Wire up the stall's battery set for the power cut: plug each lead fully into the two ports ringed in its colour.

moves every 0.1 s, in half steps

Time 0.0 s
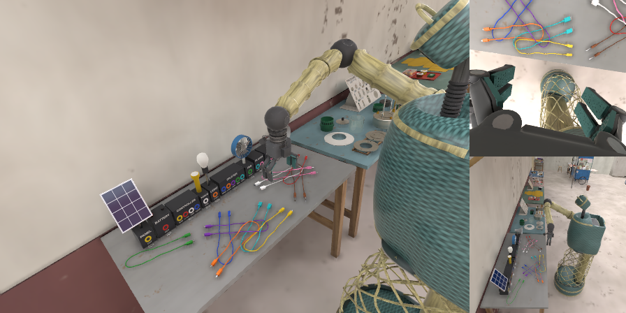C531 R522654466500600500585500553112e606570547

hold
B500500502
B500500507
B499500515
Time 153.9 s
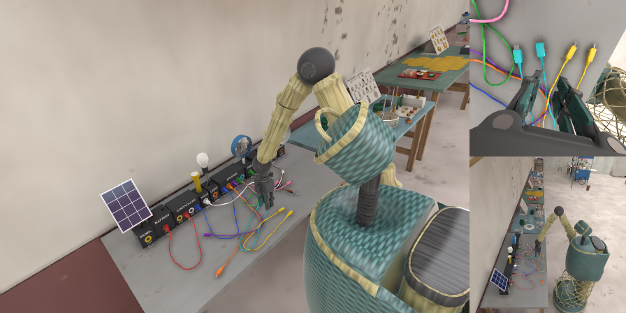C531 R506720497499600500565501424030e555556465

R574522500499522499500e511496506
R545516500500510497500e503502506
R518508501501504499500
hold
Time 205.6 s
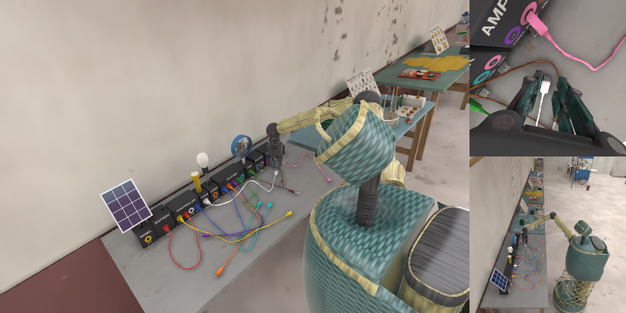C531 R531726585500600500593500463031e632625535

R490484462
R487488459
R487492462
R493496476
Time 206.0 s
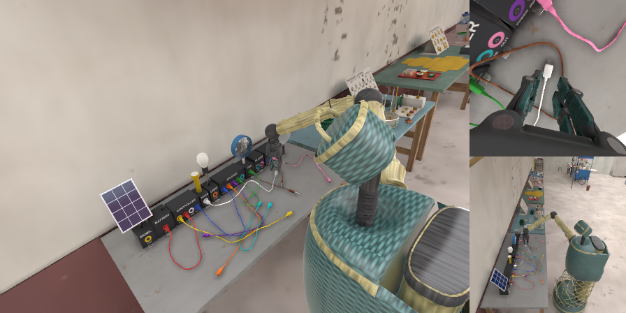C531 R529724576500600500593500463031e633622534

hold
hold
hold
R497512500500496500500
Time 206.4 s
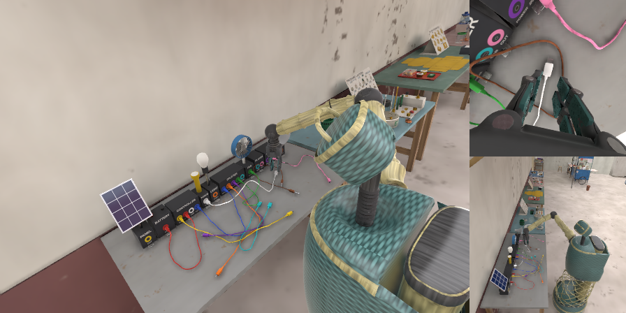C531 R529724576500600500593500463031e633622534

R494526500500494500500e493516507
R494536500500492500500
R497540500500494500500
R499532499
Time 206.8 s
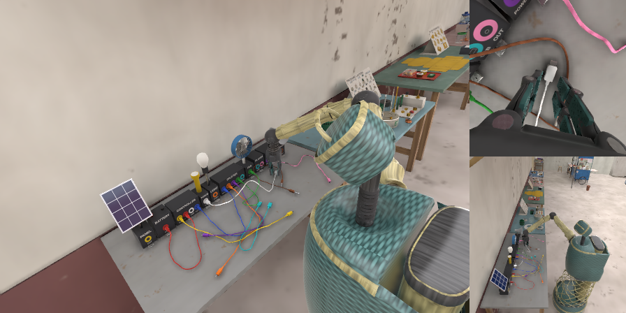C531 R528733576500600500594500467031e630625536

R499522499
R499510499
hold
hold
R499500499500498500469
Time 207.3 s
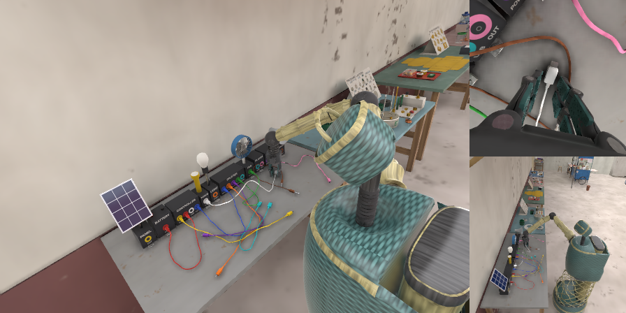C531 R528735576500600500594500467031e629626536

hold
hold
hold
R500492500
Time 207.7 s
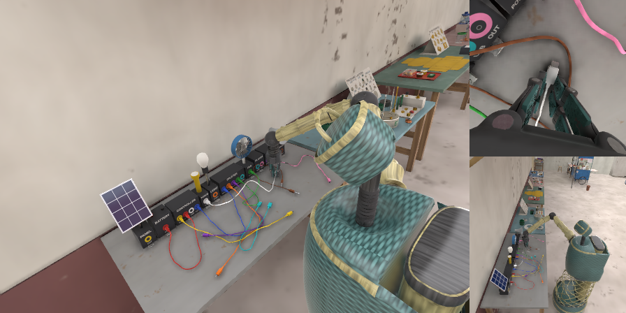C531 R528735576500600500595500468017e629626536

R500480500
R500468497e513494496
R500460497e514492494
R500466500
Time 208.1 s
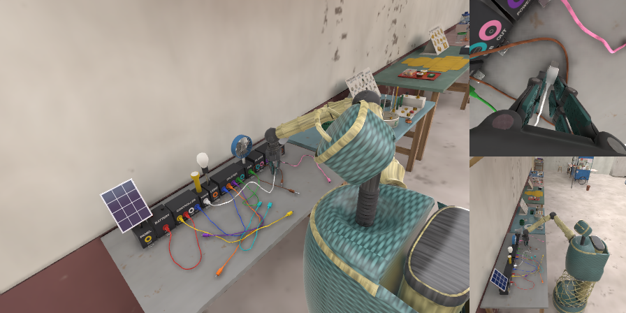C531 R528729576500600500595500468017e631624535

R499482499
R499496499
hold
R500500500
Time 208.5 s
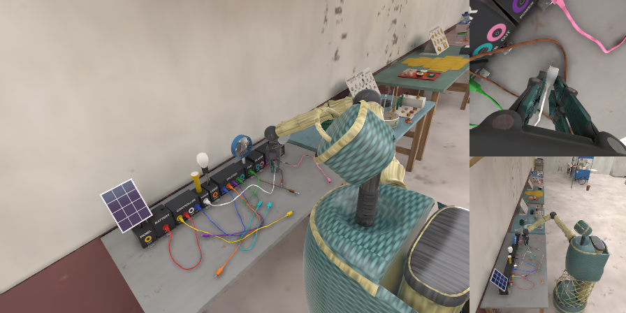C531 R528727576500600500595500468017e632623535

hold
R493488490
R483476477500498500500
R469454458500492500500
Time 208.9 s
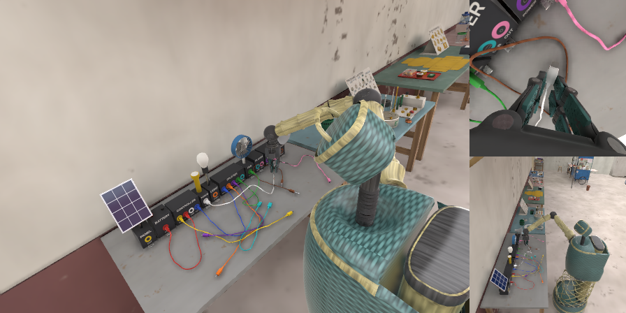C531 R527725574500600500595500469017e631622535

R456434439500486500500e490468490
R447426428500482500500e482466490
R437430421500480500500e467462490
R427444420500476500500e450462493
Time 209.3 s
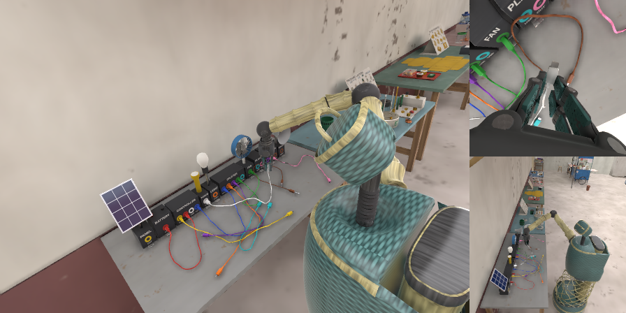C531 R515710559500600500598500481017e626614532

R419458417499474499500e438466495
R412472416499472499500e426472498
R406486419499470501500e417480499
R405496420499470501500e411486499
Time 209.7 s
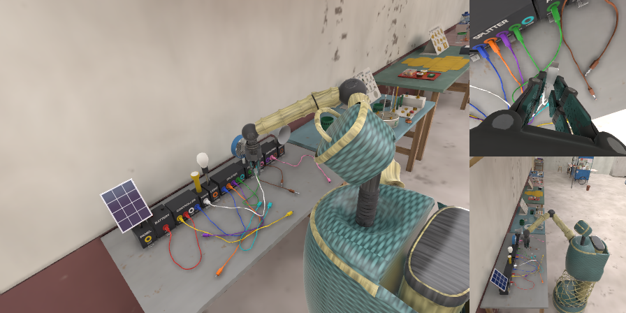C531 R499703543500600500600500500017e610607531

R405502423499470501500e407492498
R402502423499468501500e404494495
R402504420500468500500e401498492
R403504421500468500500e400500488
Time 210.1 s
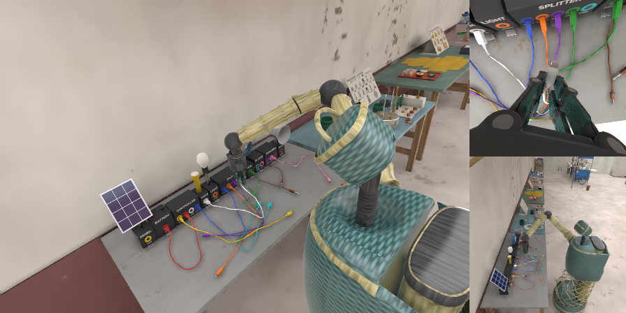C531 R475703523501600500596499527017e588605530

R403506424499470501500e402502485
R402510426500472503500e399508482
R402516423500472503500e398514478
R402526428500474500500e397522477
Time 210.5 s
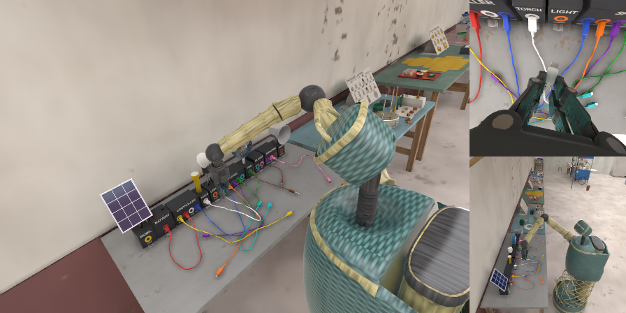C531 R453706506500600500588500548017e565607525

R403536435500476500500e395530475
R405550448500478503500e401540475
R408562465500482503500e405550476
R415562495500488503500e419556482
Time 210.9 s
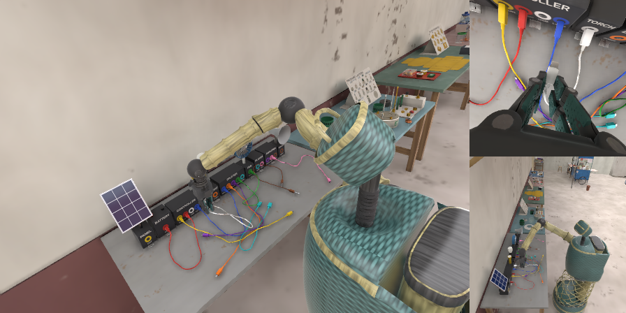C531 R433716494501600500579499562017e542616519

R420556524500492503500e432560486
R439542536e450550490
R462528533e473532496
R482512521e487516499
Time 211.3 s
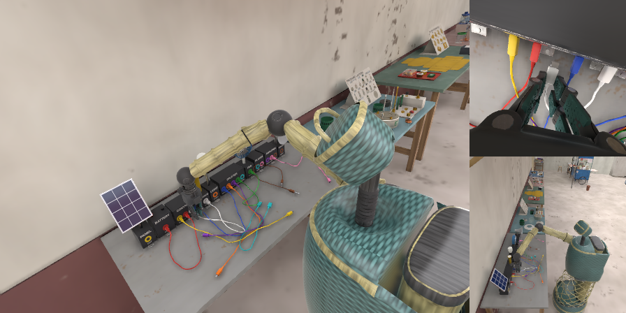C531 R419726499500600499576500565017e530626517

R494504511
hold
hold
hold
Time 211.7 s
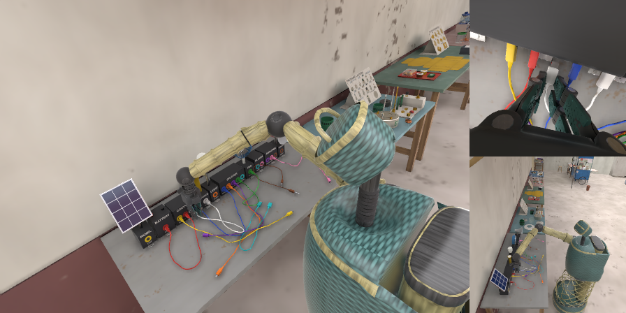C531 R418726500499600500576501564017e530627517

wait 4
R501498501
R499500504
R494502506
R492502509
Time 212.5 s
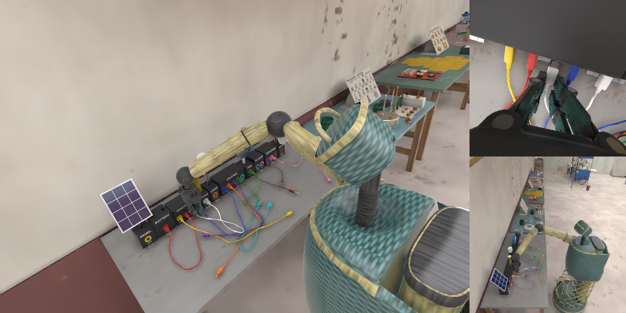C531 R418726501500600500577500564017e530627517

R492500509
R493500507
R493500507
R492500511
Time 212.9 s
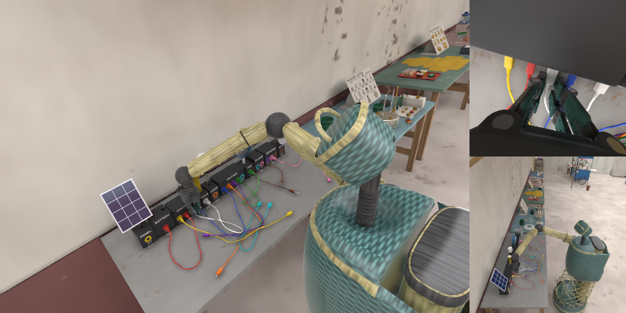C531 R416726503500600500577500564017e529628516

R490500513
R489500514
R487502516
R487502516
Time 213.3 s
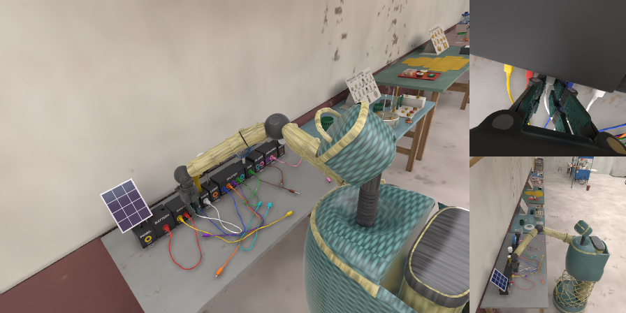C531 R415726504500600499576500564017e528629516

R487502518
R485502521e494510500
R499504501501500501500e501498501
R499502501e504488499
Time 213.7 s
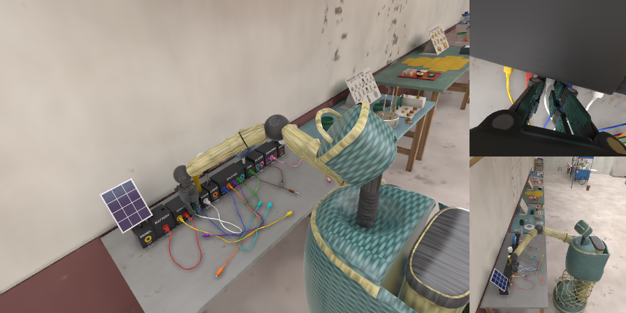C531 R415726504502600498576500565017e528630516

hold
hold
hold
hold
R501500501501500501500
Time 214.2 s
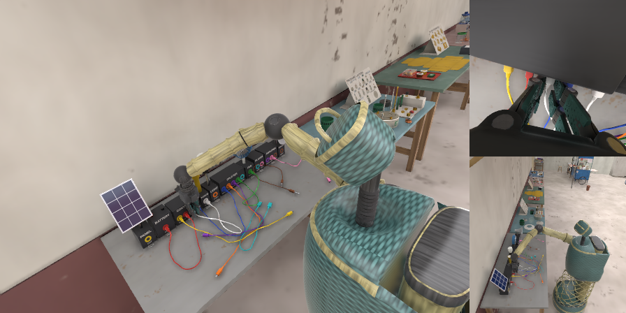C531 R415727504501600499576500565017e528629516

hold
hold
R499500501
hold
hold
R500500500
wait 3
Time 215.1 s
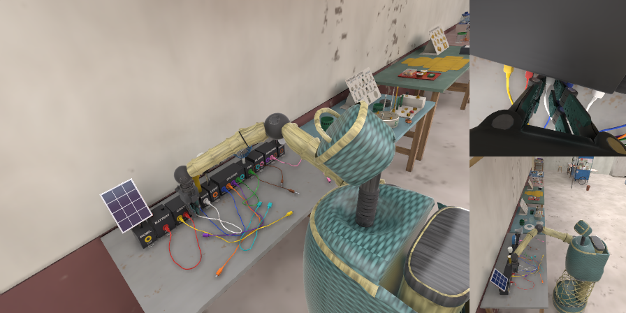C531 R415727504500600499576500565017e528628516

R500500500500500500512
hold
hold
hold
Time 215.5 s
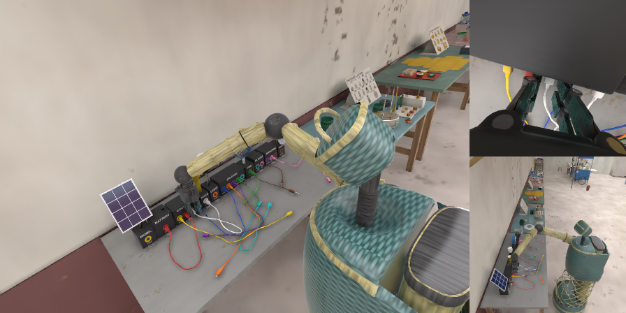C531 R415727504500600499576500565029e528628516

R503492497
R507474493
R524460487503504500500
R558462481503514500500e548454514
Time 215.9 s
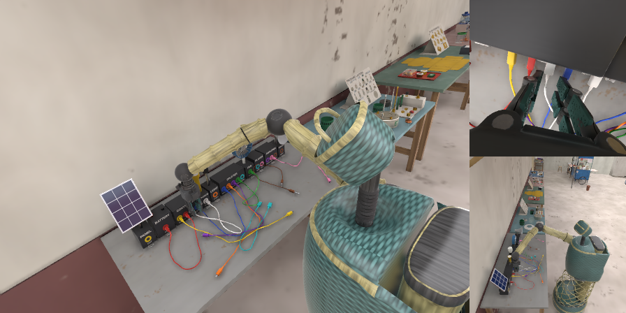C531 R419721502500600501578500563029e530624515

R589470481500526500500
R612486484497540500500
R623496484499550499500e592442521
R629500484499558499500e593444516
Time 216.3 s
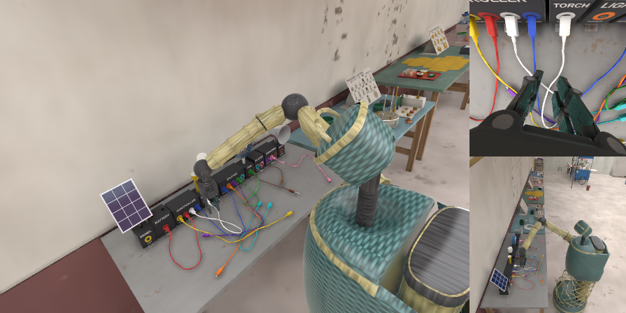C531 R444718499499600500594500535029e548611520

R629500484499564499500e592442509
R630500485499568499500e591442502
R627500485499570499500e588444494
R629500484500574497500e588444488
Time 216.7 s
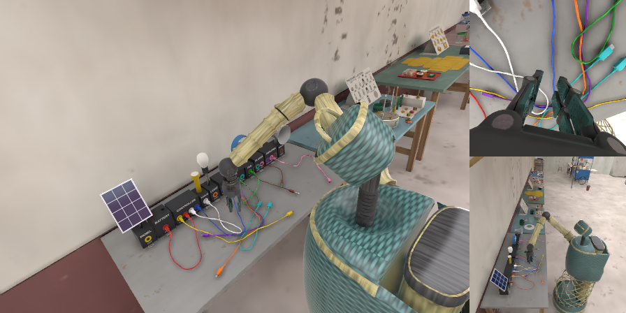C531 R472718496499600500599501484029e568598521

R630500482500574497500e586444484
R629500484499570499500e588446480
R627500485499568499500e588450477
R629504484500564497500e588456477
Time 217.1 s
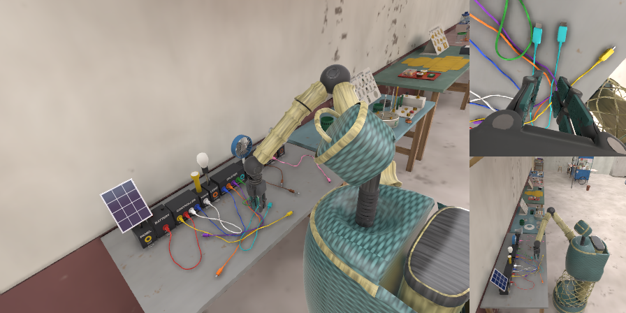C531 R496718493499600500581501441029e588586517

R629508484501558499500e586462475
R622516485501548499500e578470478
R603522487499536499500e561482484
R573522491499522499500e538492490
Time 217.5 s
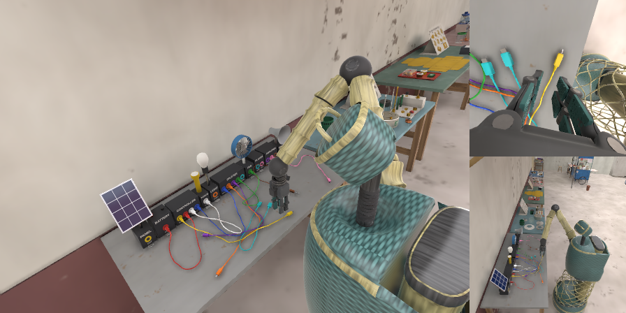C531 R524722489499600500553500415029e606580512

R545518494500512497500e520498494
R517508497e504500499
R504502499e497500500
hold
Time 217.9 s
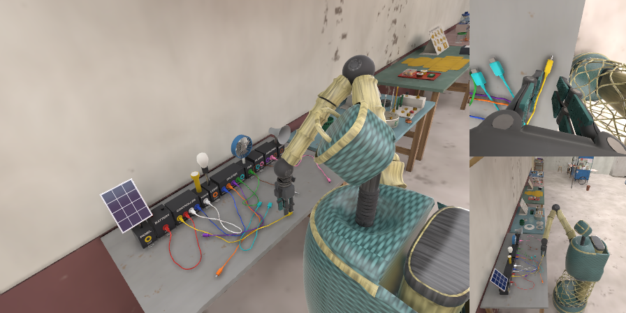C531 R528724489500600500550500414029e608579512

hold
R501516504
R503530508e467498499
R503538508e442482485
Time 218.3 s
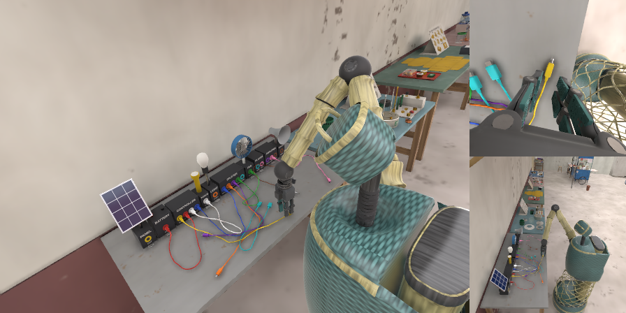C531 R529729490500600500550500414029e605579512

R503538506e422470471
R501534501e421472467
R500526500e431478471
R500514500e459488482
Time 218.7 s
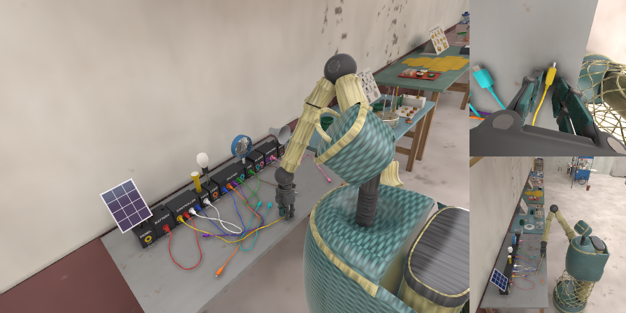C531 R529735491500600500550500414029e589574506

R500504500e486496492
hold
hold
R500498500500500500471
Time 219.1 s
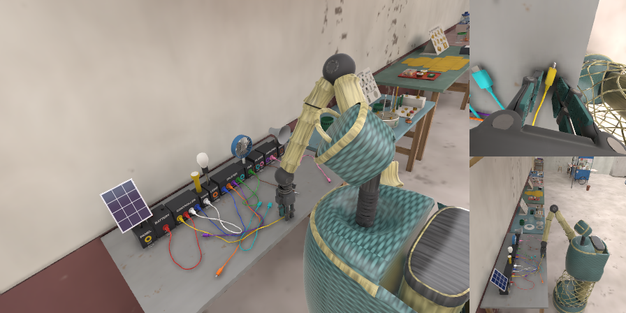C531 R529736491500600500550500414029e587573505

hold
hold
hold
R499498499
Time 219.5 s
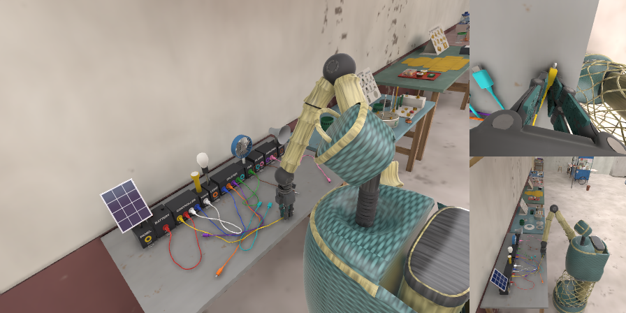C531 R529735491500600500550500414012e587573505

R500490497e503490491
R500478497e510480482
R500464500e515470470
R500460500e517468466
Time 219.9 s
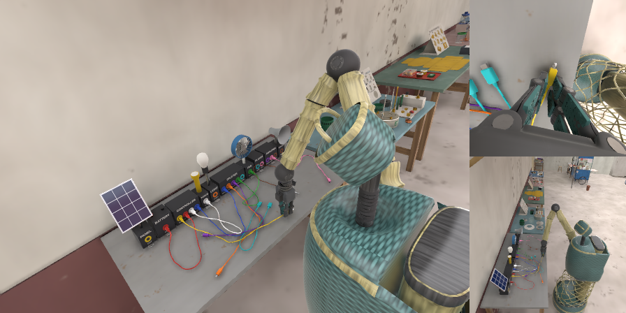C531 R529730491500600500550500414012e589569501

R499474499e511480477
R499492499e503494491
hold
R500500500
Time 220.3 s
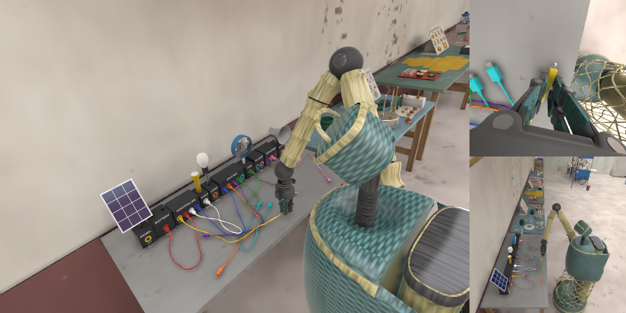C531 R529728491500600500550500414012e591567498

R499496499
R486488492500498500500e487488485
R469476483500494500500e472476466
R446456472500488500500e466468452
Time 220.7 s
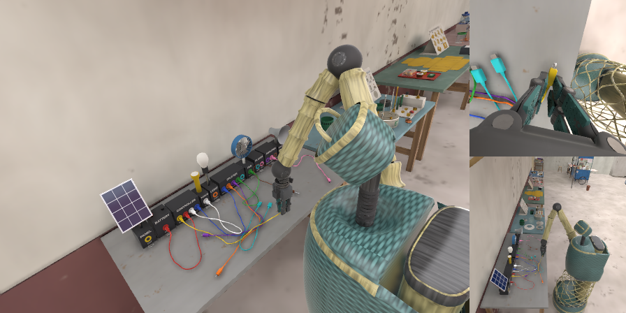C531 R524724488500600500553500415012e588564494

R428442462500482500500e479476462
R416436457499478499500e489490483
R409438455497474500500e489502500
R402444454499470501500e475508506
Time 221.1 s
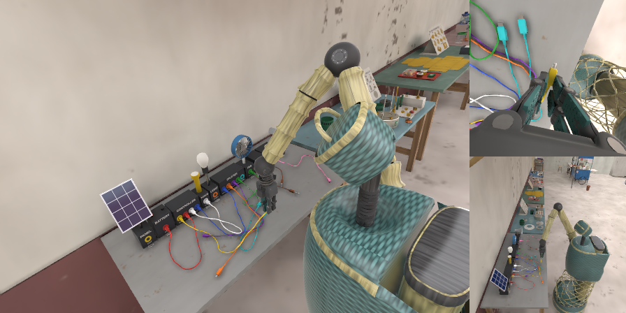C531 R505710478500600500568500426012e583560488

R398454450499466501500e459514507
R395468447500464500500e442520507
R391478448499464501500e429526509
R388488448499462501500e418530506
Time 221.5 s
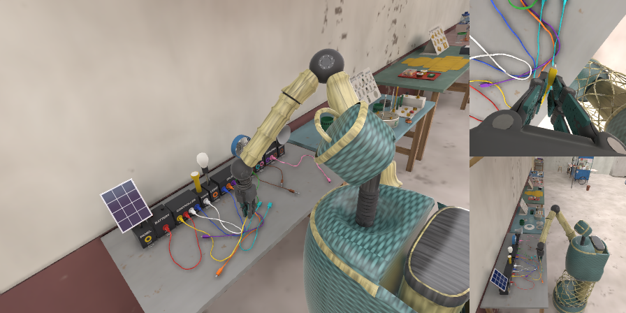C531 R482703467501600500585499447012e570564489

R391496448499460501500e414536505
R389502447499458501500e410540503
R389504450499458501500e409544501
R388506448499458501500e408548496
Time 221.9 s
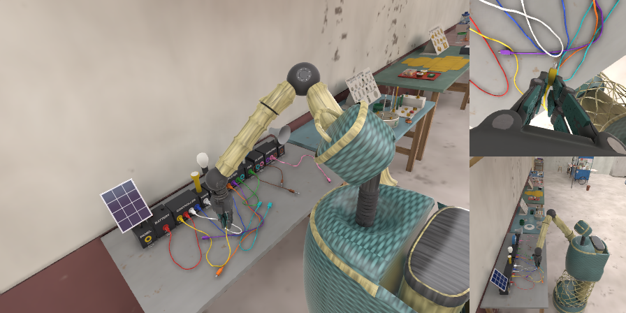C531 R458703455501600500597499477012e550572489

R388504448500458503500e411550493
R389504447500456503500e412552489
R388504448499456501500e412556484
R387506450500458500500e411560479
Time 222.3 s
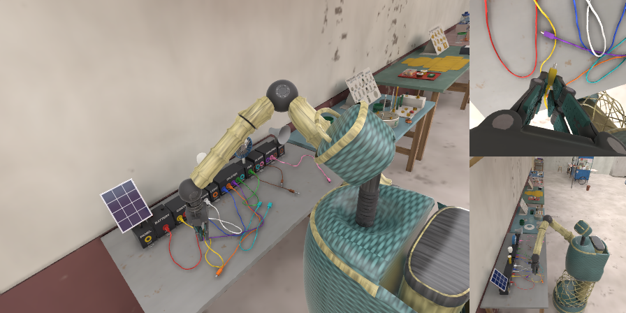C531 R436704444501600499600499506012e530584486

R385508454501460501500e412562475
R385512462500462503500e416566471
R385516471500462503500e419576474
R388522485500466503500e425588485
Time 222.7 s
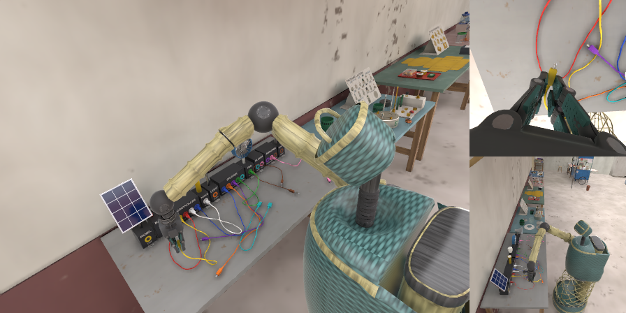C531 R408706435501600500592499538012e511599480

R394528502500470503500e432588486
R407536526500472503500e442582488
R417542547501476501500e453578490
R421550566501478501500e459582493
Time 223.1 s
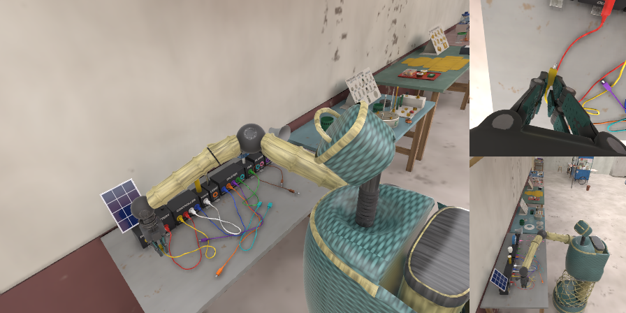C531 R388714441501600499583499556012e498618477

R424554577501478501500e462586493
R430554580501484501500e465586490
R438548577503490503500e469578486
R455538560
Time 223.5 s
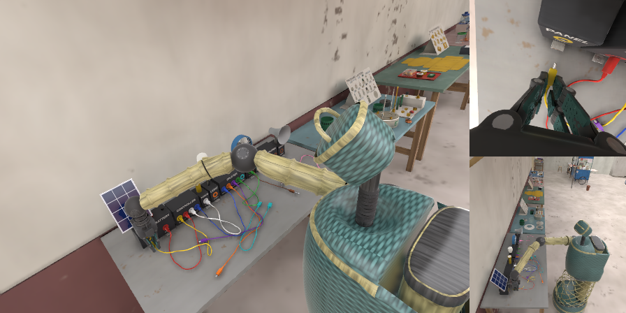C531 R373725457501600499576500565012e489638474

R473524541
R487510521
R497502509501500501500
hold
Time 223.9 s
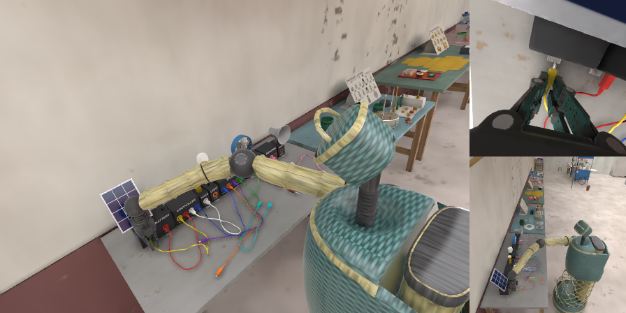C531 R371728460500600500576500565012e487643472

R500500503
R500500503
R499498504
R496494507
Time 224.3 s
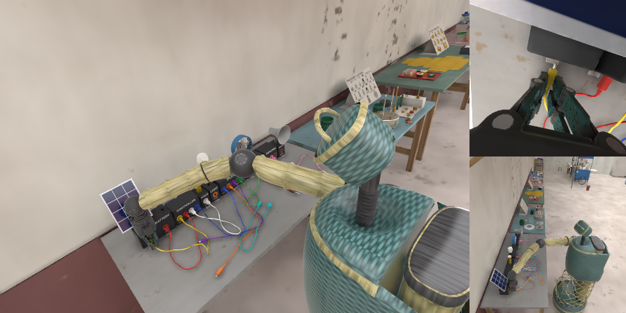C531 R371727461500600500576500565012e487643472

R493496507
R493498507
R494500506
R494498506
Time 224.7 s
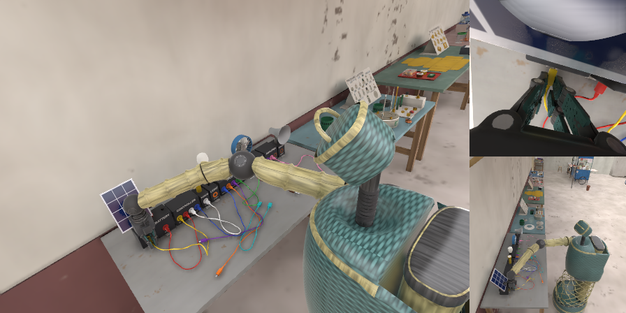C531 R369727462500600500576500565012e487644471

R493500507
R494498511
R493498513
R492498514
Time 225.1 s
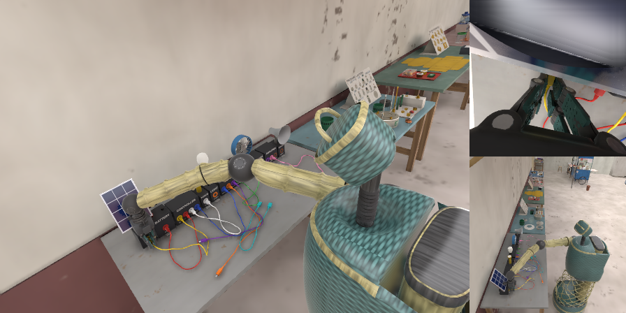C531 R368727463501600499576500565012e486646470

R490498516
R487498518
R486500520
R486498520
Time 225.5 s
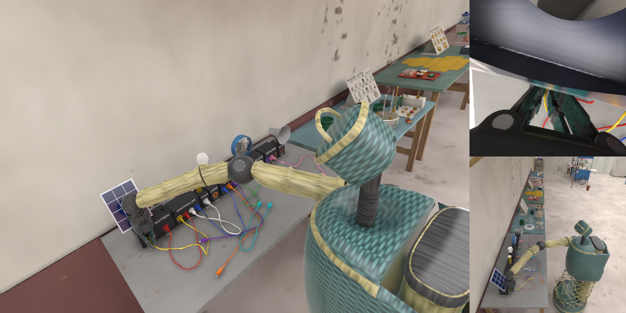C531 R368727464502600499576499565012e485647468

R485498521
R499502501500500500500
R500502503503500503500
hold
